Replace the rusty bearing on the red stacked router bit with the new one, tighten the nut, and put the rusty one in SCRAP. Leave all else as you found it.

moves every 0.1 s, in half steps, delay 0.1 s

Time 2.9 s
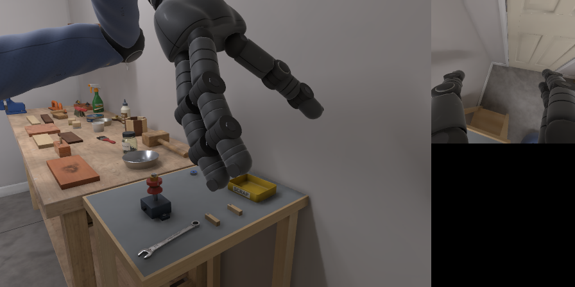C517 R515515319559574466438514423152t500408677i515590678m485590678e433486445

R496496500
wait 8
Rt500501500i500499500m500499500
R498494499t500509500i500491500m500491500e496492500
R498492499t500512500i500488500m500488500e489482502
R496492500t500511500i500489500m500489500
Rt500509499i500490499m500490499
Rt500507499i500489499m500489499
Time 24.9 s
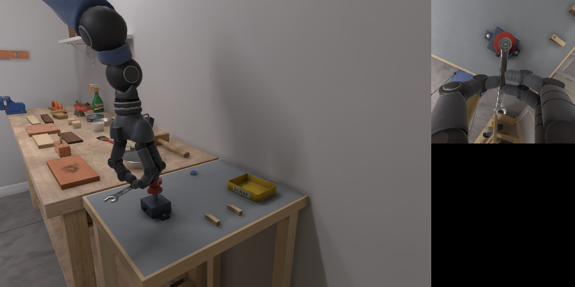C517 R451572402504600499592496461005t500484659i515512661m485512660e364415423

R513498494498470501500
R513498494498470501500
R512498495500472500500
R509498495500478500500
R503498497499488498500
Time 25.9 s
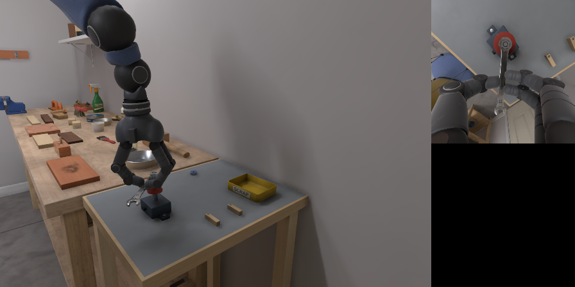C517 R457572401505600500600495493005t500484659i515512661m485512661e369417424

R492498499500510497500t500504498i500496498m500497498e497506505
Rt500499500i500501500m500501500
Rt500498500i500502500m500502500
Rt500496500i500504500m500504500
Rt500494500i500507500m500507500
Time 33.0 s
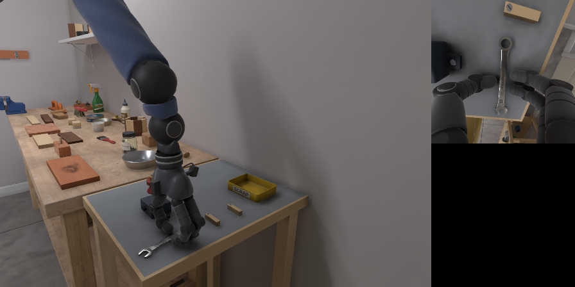C517 R476599388504600496574494433022t500477659i515521660m485521660e404433426

R499462498
R496448498
R496440498500502500500t500504500i500496500m500496500e476466484
R496430501500504500500t500503499i500498499m500498499e469458476
R495426507500512500500t500504500i500497500m500497500e464458476
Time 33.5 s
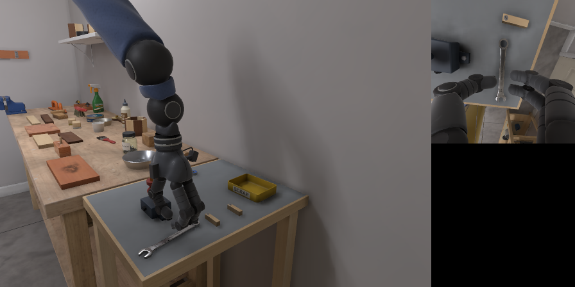C517 R475587388505600496573494432019t500478659i515520660m485520660e398426423

R492442512500544500500t500502499i500498499m500498499e472466476
R490462516500574500500t500501500i500498500m500498500e488472476
R488478520501586502500t500501499i500498499m500498499e499478477
R488484523501588502500t500499500i500500501m500500501e505480478
R485486523500590500500t500500501e507480474
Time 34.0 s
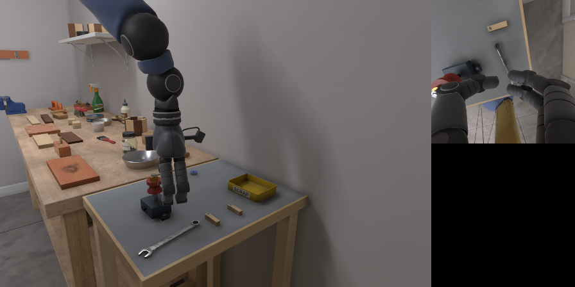C517 R473576392501600495526495404014t500481658i515517659m485517660e390416416

R482484523502590499500t500500501i500500501m500500501e507478471
R482484523502590499500e508480469
R485486523502590499500e511480470
R485486523502588499500e511480470
R485486523502588499500e508482469
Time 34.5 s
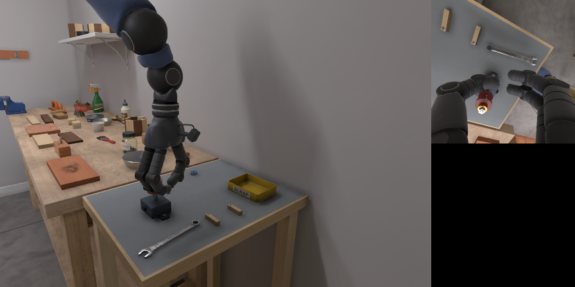C517 R470573399498600496445496417014t500481659i515517660m485517661e390408408

R485484523502590499500e507482468
R484484524502590499500e508482469
R484484521502590499500e507482471
R484486521499588498500e507486474
R485486523499590498500e504486473
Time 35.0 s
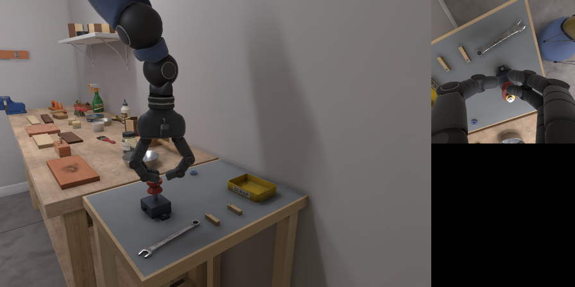C517 R466569405497600500401497486014t500481659i515517660m485517661e389402399

R484486524500590497500e503486476
R482484523500590497500e502488477
R484484521499588498500e503490479
R484486524499588498500e506492479
R485486523499588498500e502494490
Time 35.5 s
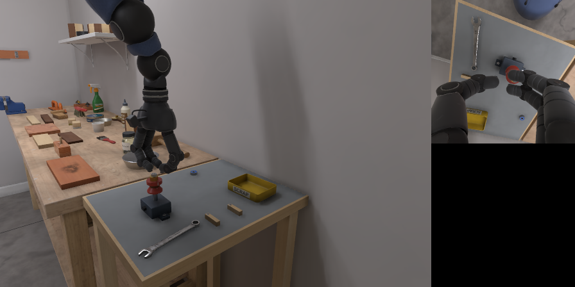C517 R462566412499600500424499565014t500481659i515517660m485517660e387397392

R486488520500586500500e477512535
R487494519500578500500e455532577
R489506515499554498500e469538575
R494516508500528500500e496532551
R497518500e510528536
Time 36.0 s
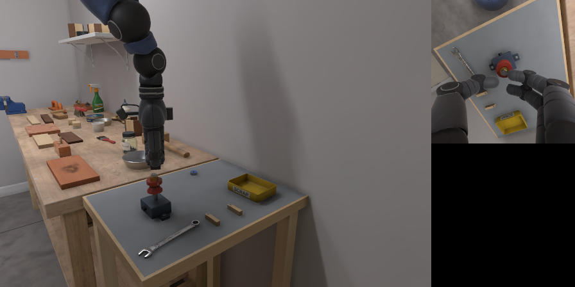C517 R459566417500600499479501598014t500481659i515517660m485517660e378401401

R499514496e507524530
R497506497500500500500
hold
hold
hold
